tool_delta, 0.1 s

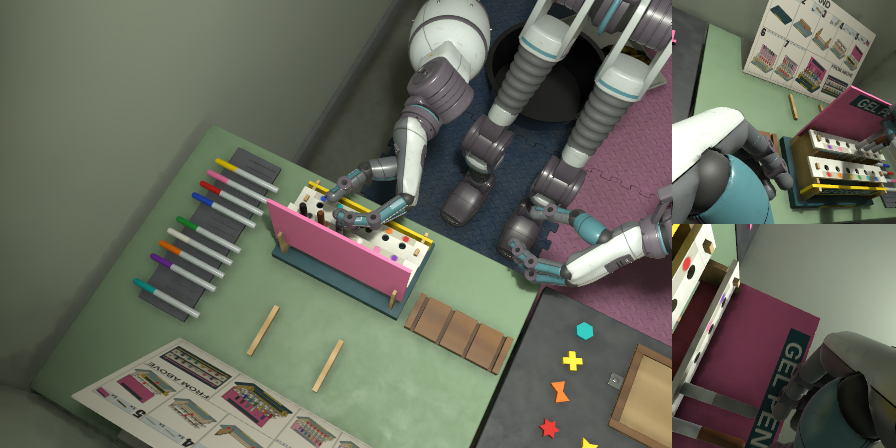R 1 928 400, -92 12 -36, 35 -14 -93, 23, tips 22 36 153, 30 79 155, 6 79 155. L 308 984 378, -65 47 60, 51 -31 80, 40, tips 21 -28 153, 30 -88 155, 6 -88 154. Camera 1147, -1 93 37, 100 1 0

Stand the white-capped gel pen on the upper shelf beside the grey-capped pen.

R465500519508515510499t500500500i500500500m500500500 L500500500500500500501t500501500i500500500m500500500
